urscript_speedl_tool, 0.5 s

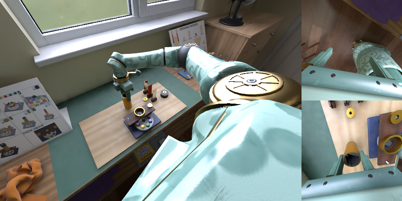R -138 490 449, 0 100 -1, 65 0 -76, 45. L -308 653 -216, 0 100 0, 61 0 79, 110. Base. Head -52 49. Camera 1326, 0 76 65, 100 0 0

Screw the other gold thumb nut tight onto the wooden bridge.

speedl(in_tool([-0.001, 0.000, 0.014, 0.00, 0.00, 0.00]), a=5) # right
rq_move(169) # right
speedl(in_tool([0.000, 0.000, 0.000, 0.00, 0.00, 0.00]), a=5) # left
rq_move(0) # left
set_base([0.000, 0.000, 0.000])
set_head([0.00, 0.00])
